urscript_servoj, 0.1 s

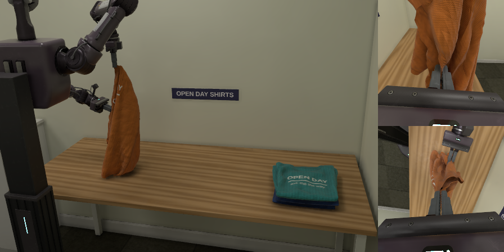R joints 157 38 -134 115 -74 46 -130, 416 -204 602, -1 0 -100, 97 24 -1, 3. L joints 69 25 -106 87 -5 25 -121, 449 -157 349, -8 -94 -32, -100 9 0, 3. Torso joints 943. Base. Camera -1321 -1099 938, 90 27 -33, 27 -96 -5
servoj([2.7389, 0.6548, -2.3355, 2.0145, -1.2888, 0.8007, -2.2629]) # right
rq_move(249) # right
servoj([1.2057, 0.4350, -1.8474, 1.5131, -0.0820, 0.4323, -2.1044]) # left
rq_move(249) # left
set_torso([0.943])
set_base([0.000, 0.000, 0.0000])

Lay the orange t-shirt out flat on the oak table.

servoj([2.7398, 0.6544, -2.3361, 2.0141, -1.2900, 0.8008, -2.2654]) # right
rq_move(248) # right
servoj([1.2159, 0.4736, -1.8455, 1.5560, -0.0850, 0.4219, -2.1009]) # left
set_base([0.000, 0.000, 0.0001])
